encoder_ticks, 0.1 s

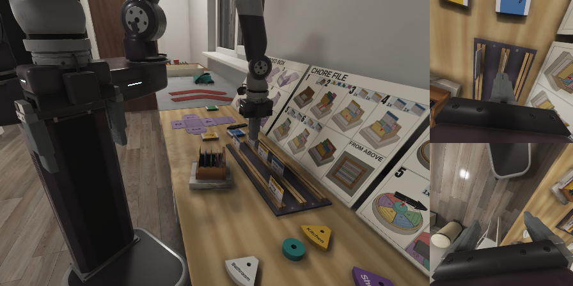R joints -11 14 12 134 0 20 11, 322 -136 979, 0 0 -100, 0 100 0, 94. L joints 34 23 58 84 0 15 -70, 333 373 822, -1 0 -100, 59 80 -1, 0. Torso joints 740. Base. Camera 665 -261 1140, -55 71 -44, 79 62 0
1921,2210,2182,3568,2048,2280,2175,94,2434,2314,2708,2999,2045,2222,1250,0,740,0,0,2048

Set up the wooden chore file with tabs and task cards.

1921,2210,2182,3569,2048,2280,2175,94,2434,2303,2706,3008,2045,2226,1250,0,740,0,0,2048
